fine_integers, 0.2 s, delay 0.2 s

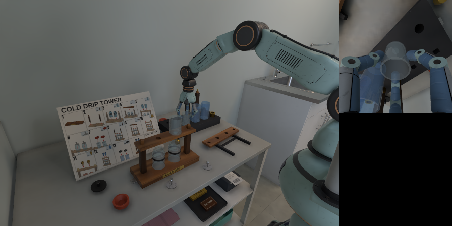R 622 73 108, 0 0 -100, 96 27 0, 47, tips 0 -31 146, 27 16 146, -28 16 147. Base. Camera -106 705 568, 74 -52 -42, -57 -82 3
62159,7316,10779,18907,25044,-29,4688,0,-3131,14647,2685,1557,14645,-2778,1582,14659,0,0,0

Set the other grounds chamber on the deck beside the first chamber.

61836,8065,16038,18904,25043,-24,3126,0,-2075,14275,1247,691,14053,-1378,782,14159,-2,-12,0
